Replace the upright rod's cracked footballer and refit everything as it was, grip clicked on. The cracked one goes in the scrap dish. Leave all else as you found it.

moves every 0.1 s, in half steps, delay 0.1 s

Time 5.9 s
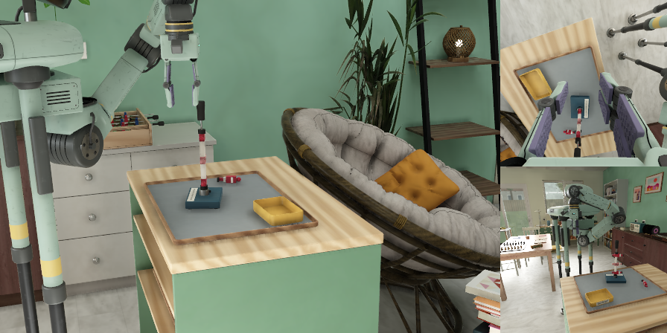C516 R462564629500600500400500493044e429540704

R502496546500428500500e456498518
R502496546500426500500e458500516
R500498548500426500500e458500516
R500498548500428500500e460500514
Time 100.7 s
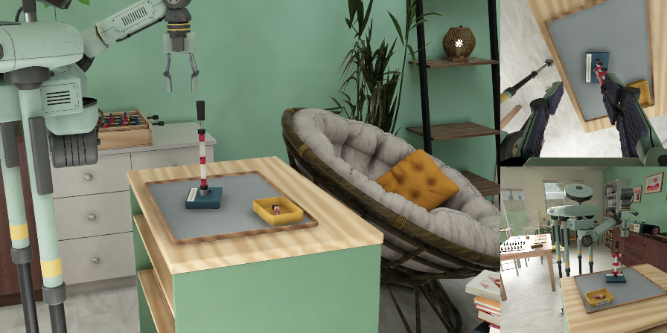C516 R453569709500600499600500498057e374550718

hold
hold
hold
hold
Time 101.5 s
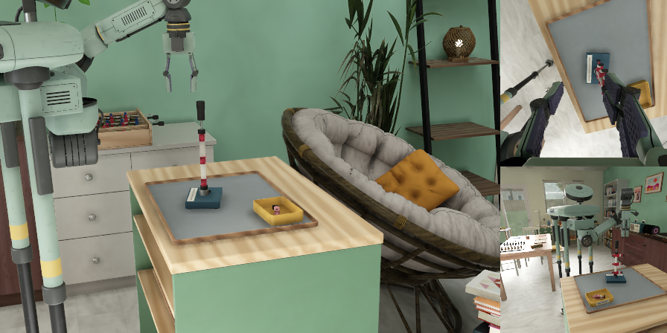C516 R453569709500600500600500498057e373550718

hold
hold
hold
hold
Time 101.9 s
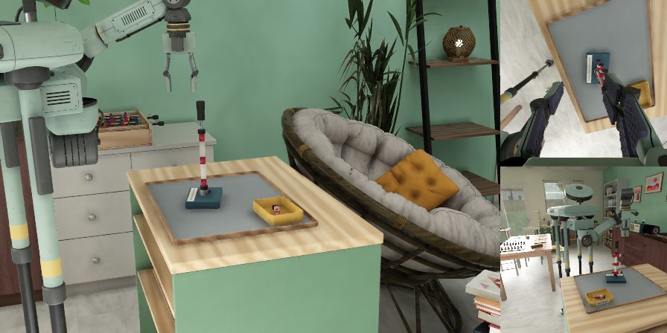C516 R453569709500600500600500498057e373550718

done
